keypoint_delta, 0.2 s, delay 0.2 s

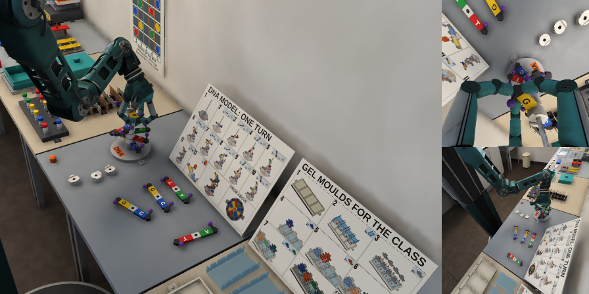R -194 856 1214, 0 100 0, -88 0 48, 19, tips 0 -13 136, 18 10 135, -17 10 136. Base. Camera 1016, 5 61 79, 100 -8 0

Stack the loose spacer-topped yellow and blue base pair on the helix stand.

R497513500488500502516501489t500501499i498499499m501499499 B500500500
